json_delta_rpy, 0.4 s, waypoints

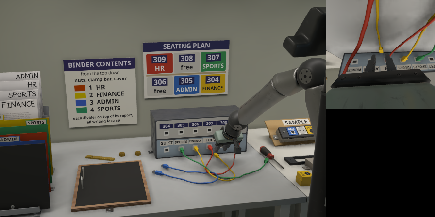R 574 185 55, 64 8 -77, -13 99 0, 28. Camera -736 636 625, 95 -15 -27, -16 -99 -1

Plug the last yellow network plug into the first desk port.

{"arm": {"position": {"x": 7.8, "y": 0.4, "z": -20.3}, "rotation": {"roll": 0.3, "pitch": 0.9, "yaw": 0.9}, "grip": 0.22}}
